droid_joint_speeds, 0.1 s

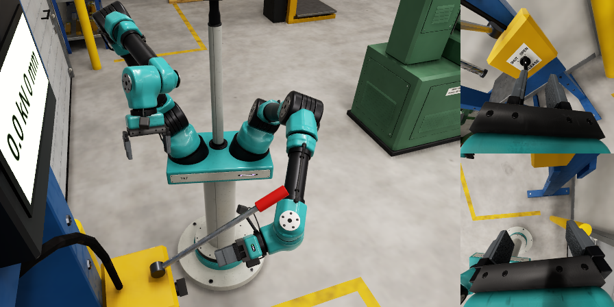R joints -25 4 109 -33 55 -163, 526 -212 1254, 43 2 -90, 32 -94 13, 94. L joints -9 51 66 69 59 -161, 759 -28 1071, 19 -96 -20, -64 3 -77, 34. Camera 1289 -44 1871, -76 6 -64, 8 100 0

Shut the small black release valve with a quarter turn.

[-0.01, -0.01, 0.01, 0.00, 0.00, 0.01, 0.00, -0.04, 0.44, -0.47, 0.50, 0.06, 0.09, 0.63]
